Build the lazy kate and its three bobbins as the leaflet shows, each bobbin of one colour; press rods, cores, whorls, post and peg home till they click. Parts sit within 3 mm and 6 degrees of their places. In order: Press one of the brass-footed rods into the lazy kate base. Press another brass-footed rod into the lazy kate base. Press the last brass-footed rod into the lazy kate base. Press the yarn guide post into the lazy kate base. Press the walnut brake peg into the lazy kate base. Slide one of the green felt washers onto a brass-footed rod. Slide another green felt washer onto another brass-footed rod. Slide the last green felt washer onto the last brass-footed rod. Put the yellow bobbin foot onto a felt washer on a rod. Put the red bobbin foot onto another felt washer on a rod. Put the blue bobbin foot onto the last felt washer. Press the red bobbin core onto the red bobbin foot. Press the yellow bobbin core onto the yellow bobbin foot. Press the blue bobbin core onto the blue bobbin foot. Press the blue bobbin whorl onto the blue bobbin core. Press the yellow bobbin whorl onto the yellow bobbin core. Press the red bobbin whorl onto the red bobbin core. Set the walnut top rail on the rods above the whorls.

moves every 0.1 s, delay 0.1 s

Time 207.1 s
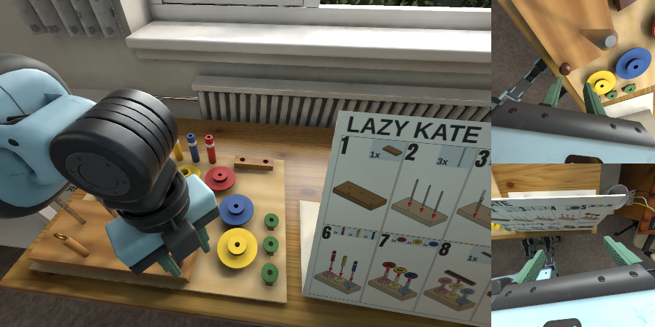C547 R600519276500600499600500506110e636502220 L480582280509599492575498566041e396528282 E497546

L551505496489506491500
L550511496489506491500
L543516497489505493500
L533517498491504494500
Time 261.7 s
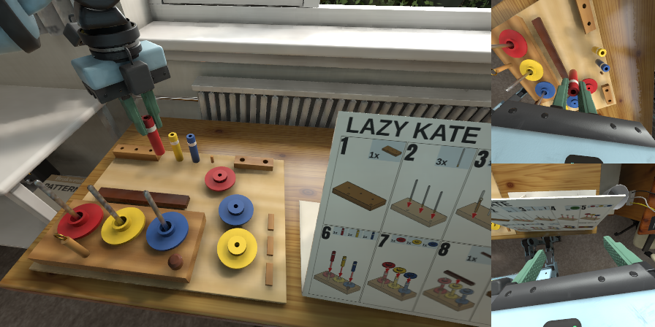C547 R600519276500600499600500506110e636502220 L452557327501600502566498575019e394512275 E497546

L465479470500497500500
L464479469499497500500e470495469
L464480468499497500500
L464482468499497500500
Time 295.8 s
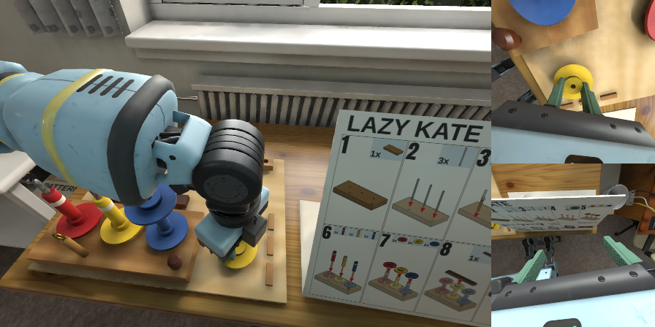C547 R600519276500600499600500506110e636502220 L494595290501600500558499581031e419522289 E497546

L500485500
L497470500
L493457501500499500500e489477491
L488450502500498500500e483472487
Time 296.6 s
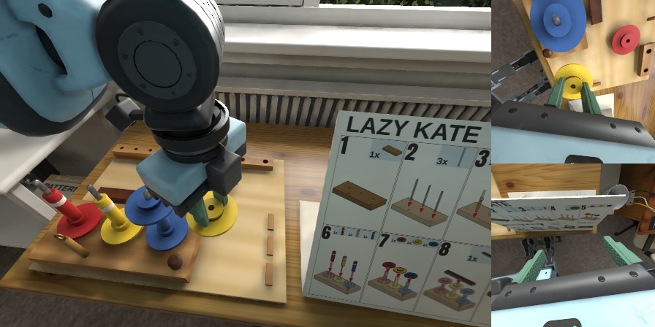C547 R600519276500600499600500506110e636502220 L484564291501600501555498584031e409509282 E497546

L460463506499497501500
L456469506500497501500e467493477
L453475507500496500500e465497475
L450482507500496500500e465503475
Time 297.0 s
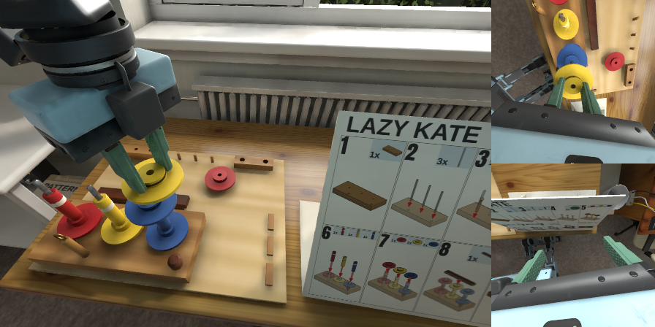C547 R600519276500600499600500506110e636502220 L466549293501600501551499586031e394505272 E497546

L448491508500496501500
L453504507500495501500
L464518506500496501500
L478522504500497501500
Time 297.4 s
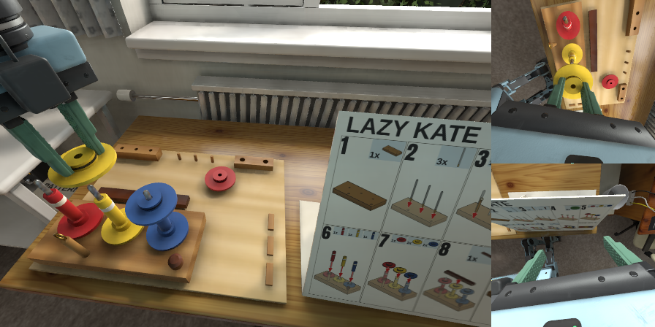C547 R600519276500600499600500506110e636502220 L446547296501600501545499589031e380509262 E497546

L491515501
L498508500
hold
hold
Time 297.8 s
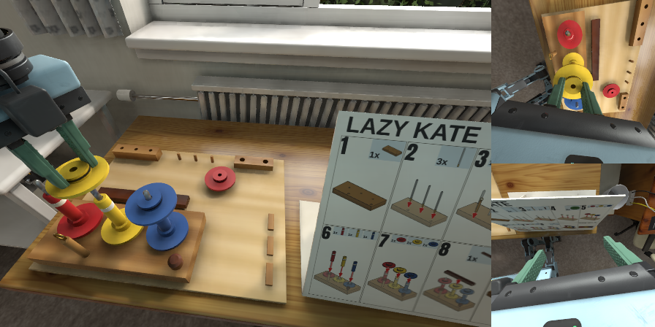C547 R600519276500600499600500506110e636502220 L441553297501600501544499590031e375514259 E497546

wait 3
L501504500
L501507500
L501509500
L500510500
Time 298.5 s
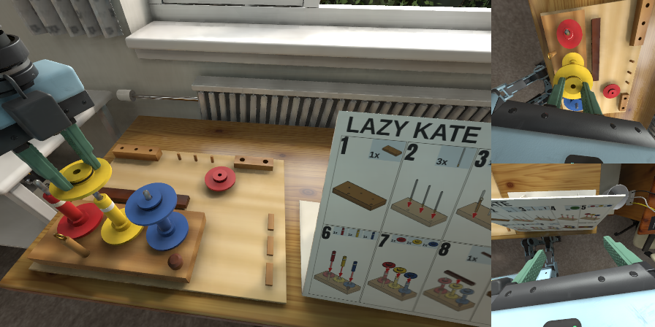C547 R600519276500600499600500506110e636502220 L442555297501600501543499590031e375515259 E497546

L500515500
L500518500e498505500
L500516500e498505500
L500510500e499503500
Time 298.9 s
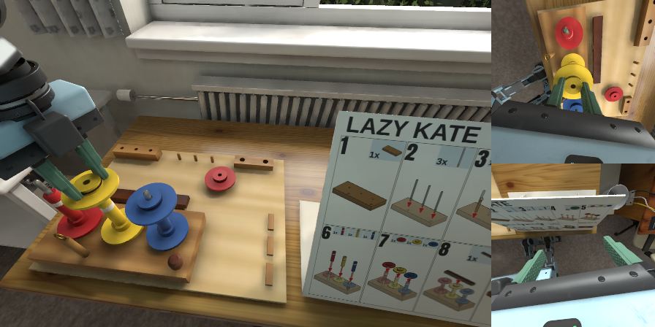C547 R600519276500600499600500506110e636502220 L442561297501600501543499590031e374517260 E497546

L500509500
L500509500
L500509500
L500508500
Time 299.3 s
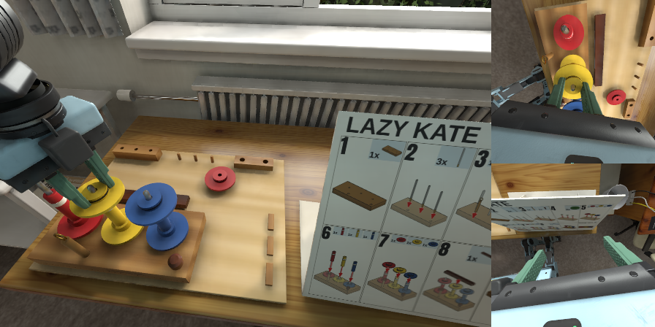C547 R600519276500600499600500506110e636502220 L442566297501600501544499590031e374519260 E497546

hold
L500506500
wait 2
L500503500
L500501500
L500500500
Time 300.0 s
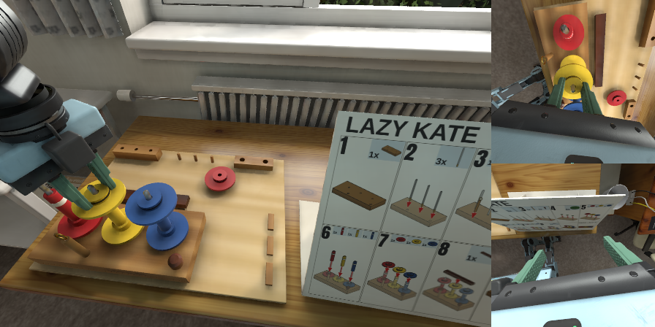C547 R600519276500600499600500506110e636502220 L442566297501600501543499590031e374519260 E497546

hold
hold
L500500500500500500517
hold
hold
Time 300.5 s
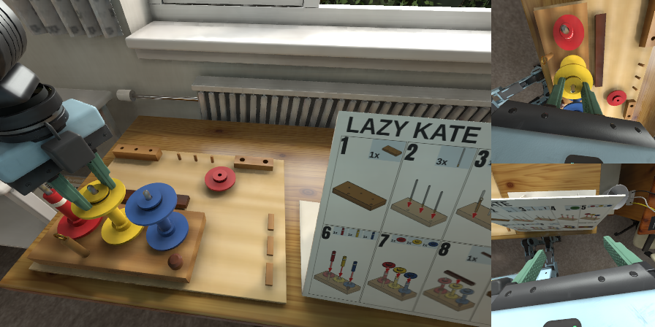C547 R600519276500600499600500506110e636502220 L442566297501600501543499590039e374519260 E497546

hold
L500495500
L501484500
L508474506500499500500
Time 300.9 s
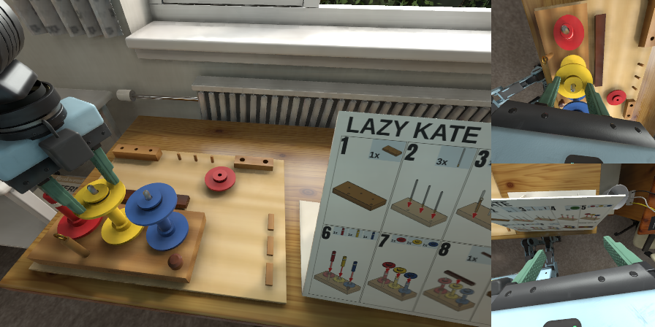C547 R600519276500600499600500506110e636502220 L442565297501600501543499590048e374519260 E497546

L518469515499497500500
L529479524500496500500e530482522
L537499530500496500500e535489527
L539517531500496500500
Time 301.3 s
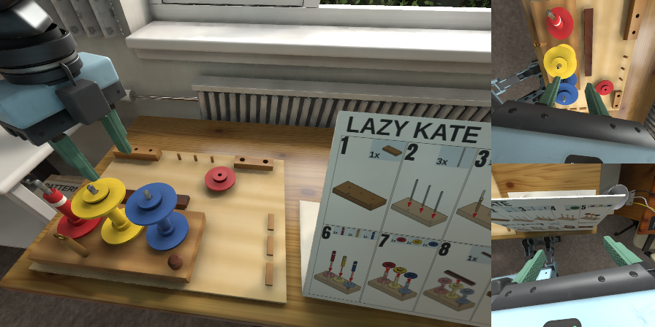C547 R600519276500600499600500506110e636502220 L451554305501600501539499592048e382512266 E497546

L537527531500496500500
L535532529501496500500
L534535528501496499500
L533538527501497499500
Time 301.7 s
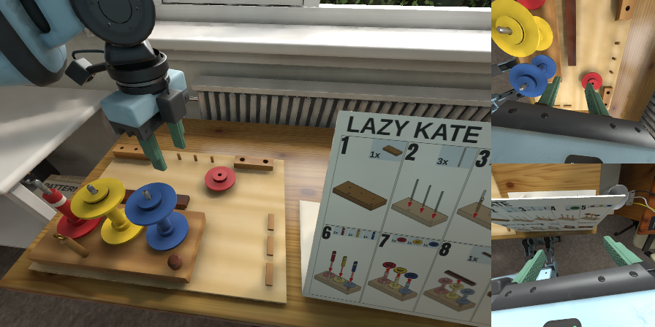C547 R600519276500600499600500506110e636502220 L467566318501600500534500594048e398514279 E497546

L531541526500497500500e533519519
L527540522500497500500e532517516
L522537518501497500500
L515529512
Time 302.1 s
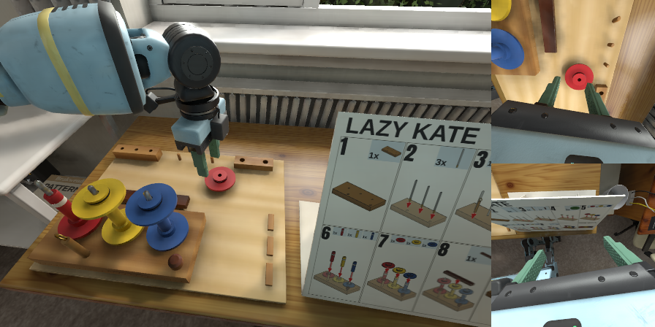C547 R600519276500600499600500506110e636502220 L480583329501600500529500596048e412523288 E497546

L507517506501499499500
L502508502
L500503501500499500500
hold
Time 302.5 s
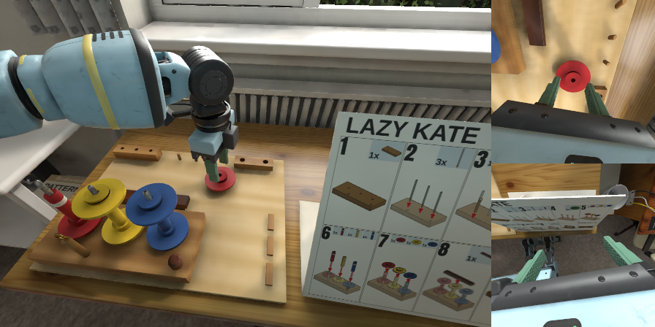C547 R600519276500600499600500506110e636502220 L483589331501600501528499596048e417527290 E497546

hold
hold
hold
L500506500
L500512499
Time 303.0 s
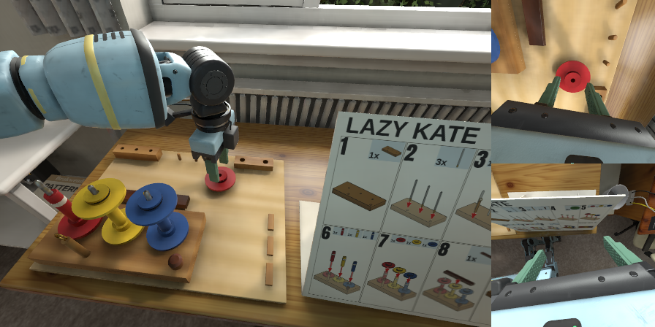C547 R600519276500600499600500506110e636502220 L483590332501600500527499596048e418528290 E497546

L499514499
L499512500501500500500
L500507500
hold
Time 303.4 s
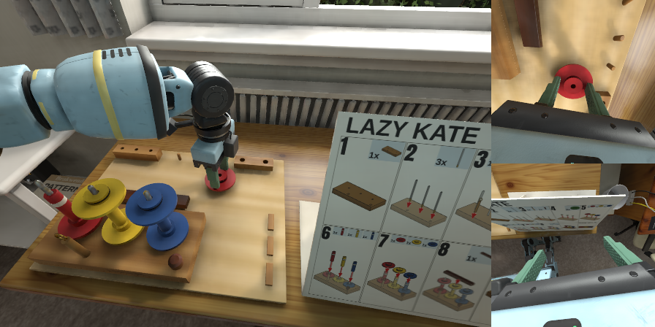C547 R600519276500600499600500506110e636502220 L483595331501600501527499596048e417530290 E497546

L500500500
hold
L500500500500500500473
hold
hold
